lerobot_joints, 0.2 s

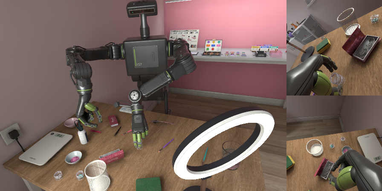R joints 101 29 -102 65 93 -76 102, 632 -173 211, -4 56 -83, 45 -73 -51, 2, tips 16 34 122, 17 59 123, 6 43 74, -10 41 65, -21 39 59. L joints 89 4 -116 79 -128 66 -77, 556 -26 45, 1 0 -100, -99 -16 -1, 46, tips 14 -16 124, 24 -76 125, 6 -78 125, -10 -41 59, -22 -41 53. Torso joints 373. Base. Camera 1202 111 621, -89 -12 -45, -10 99 -8
{"right_j1.pos": 100.9, "right_j2.pos": 29.4, "right_j3.pos": -102.0, "right_j4.pos": 64.8, "right_j5.pos": 93.3, "right_j6.pos": -76.4, "right_j7.pos": 102.2, "right_grip.pos": 2, "right_thumb_x.pos": 15.9, "right_thumb_y.pos": 33.8, "right_thumb_z.pos": 122.4, "right_index_x.pos": 16.8, "right_index_y.pos": 58.8, "right_index_z.pos": 123.0, "right_middle_x.pos": 6.3, "right_middle_y.pos": 43.4, "right_middle_z.pos": 73.8, "right_ring_x.pos": -10.1, "right_ring_y.pos": 40.6, "right_ring_z.pos": 65.1, "right_little_x.pos": -21.0, "right_little_y.pos": 39.5, "right_little_z.pos": 58.8, "left_j1.pos": 89.2, "left_j2.pos": 3.6, "left_j3.pos": -116.4, "left_j4.pos": 79.5, "left_j5.pos": -127.6, "left_j6.pos": 66.4, "left_j7.pos": -77.2, "left_grip.pos": 48, "left_thumb_x.pos": 14.3, "left_thumb_y.pos": -16.4, "left_thumb_z.pos": 124.0, "left_index_x.pos": 24.0, "left_index_y.pos": -76.4, "left_index_z.pos": 125.0, "left_middle_x.pos": 6.1, "left_middle_y.pos": -78.1, "left_middle_z.pos": 125.0, "left_ring_x.pos": -10.2, "left_ring_y.pos": -41.2, "left_ring_z.pos": 59.0, "left_little_x.pos": -22.2, "left_little_y.pos": -41.2, "left_little_z.pos": 52.7, "t1.pos": 373.3, "forward.pos": 0.0, "left.pos": 0.0, "turn_left.pos": 0.0}

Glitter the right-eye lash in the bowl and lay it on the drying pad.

{"right_j1.pos": 100.9, "right_j2.pos": 29.4, "right_j3.pos": -102.0, "right_j4.pos": 64.7, "right_j5.pos": 93.3, "right_j6.pos": -76.4, "right_j7.pos": 102.2, "right_grip.pos": 0, "right_thumb_x.pos": 15.7, "right_thumb_y.pos": 34.7, "right_thumb_z.pos": 122.4, "right_index_x.pos": 16.1, "right_index_y.pos": 59.4, "right_index_z.pos": 123.3, "right_middle_x.pos": 6.3, "right_middle_y.pos": 43.5, "right_middle_z.pos": 74.1, "right_ring_x.pos": -10.2, "right_ring_y.pos": 40.9, "right_ring_z.pos": 65.0, "right_little_x.pos": -20.9, "right_little_y.pos": 39.5, "right_little_z.pos": 59.3, "left_j1.pos": 89.2, "left_j2.pos": 3.6, "left_j3.pos": -116.4, "left_j4.pos": 79.5, "left_j5.pos": -127.6, "left_j6.pos": 66.4, "left_j7.pos": -77.2, "left_grip.pos": 49, "left_thumb_x.pos": 15.4, "left_thumb_y.pos": -15.7, "left_thumb_z.pos": 124.0, "left_index_x.pos": 23.9, "left_index_y.pos": -77.9, "left_index_z.pos": 124.9, "left_middle_x.pos": 6.1, "left_middle_y.pos": -77.7, "left_middle_z.pos": 125.0, "left_ring_x.pos": -10.2, "left_ring_y.pos": -40.7, "left_ring_z.pos": 64.6, "left_little_x.pos": -21.1, "left_little_y.pos": -39.6, "left_little_z.pos": 56.3, "t1.pos": 373.3, "forward.pos": 0.1, "left.pos": 0.0, "turn_left.pos": 0.0}
